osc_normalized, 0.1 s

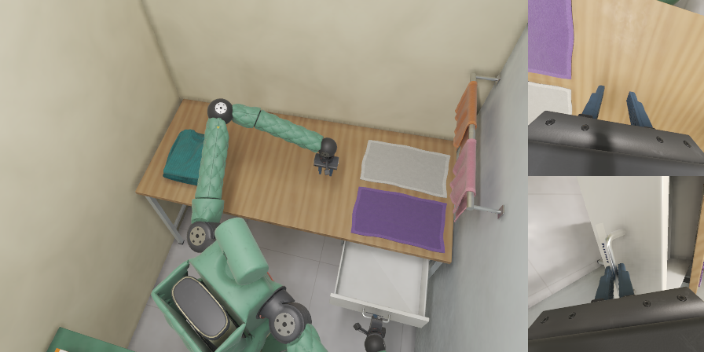R 433 -431 730, 61 36 -70, 61 36 71, 10. L 731 154 1051, 0 0 -100, -50 87 0, 41. Base. Camera -103 -501 2698, 31 44 -84, 72 -69 -10

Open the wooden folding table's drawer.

[-0.029, -0.013, -0.002, 0.000, 0.000, 0.000, 1.00, 0.000, 0.000, 0.000, 0.000, 0.000, 0.000, 0.26, 0.000, 0.000, 0.000]
